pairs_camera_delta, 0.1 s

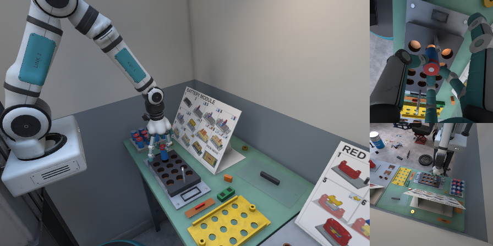R -100 106 930, 10 86 50, 98 -1 -18, 26, tips 0 -21 146, 90 -29 145, 13 17 146, -13 16 146, -90 -29 145. Base. Camera 656, -10 -87 -49

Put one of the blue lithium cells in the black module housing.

position x=+1 y=+5 z=+3 grip=-14 thumb thumb_x=+0 thumb_y=+17 thumb_z=-9 index index_x=+0 index_y=+0 index_z=+0 middle middle_x=-10 middle_y=-12 middle_z=-8 ring ring_x=+10 ring_y=-12 ring_z=-8 little little_x=+0 little_y=+0 little_z=+0
